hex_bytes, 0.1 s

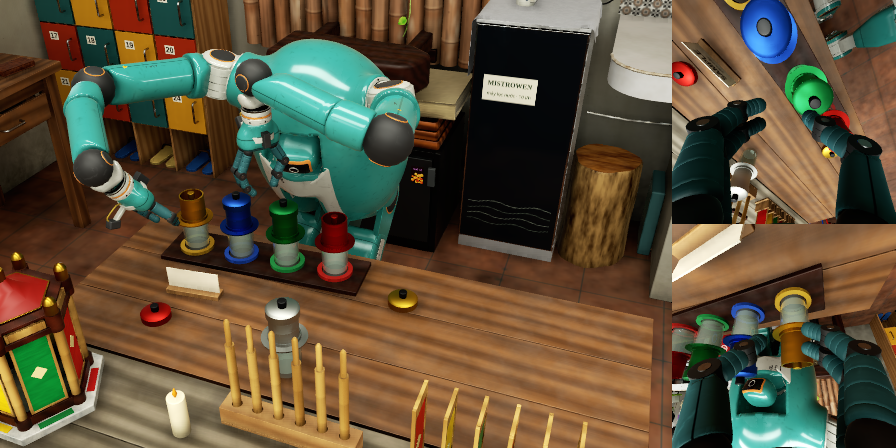R -388 814 1303, 36 79 49, -81 0 59, 36, tips 0 -27 145, 12 26 146, -12 26 146. L -170 731 1296, -1 100 0, 84 1 54, 38, tips 0 28 145, 12 -27 146, -12 -27 147. Base. Camera 1723, -1 54 84, 100 2 0

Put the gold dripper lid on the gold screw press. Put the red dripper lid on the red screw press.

8767BA7E27C68797BFB2E8008008008008008008008008006E38978208017FC7DCB2F800800800800800800800800800800800800
